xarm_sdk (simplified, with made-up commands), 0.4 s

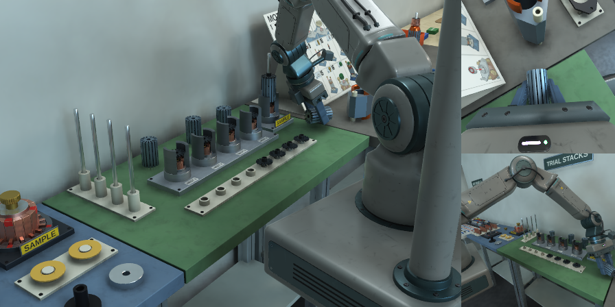R 582 -374 810, -11 -44 -89, -97 23 0, 39. Camera -406 765 1407, 69 -58 -43, -65 -76 -1
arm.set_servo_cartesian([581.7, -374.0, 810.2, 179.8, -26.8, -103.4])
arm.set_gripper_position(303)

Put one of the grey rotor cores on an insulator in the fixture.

arm.set_servo_cartesian([570.9, -365.7, 839.3, 179.9, -9.6, -103.5])
arm.set_gripper_position(1)
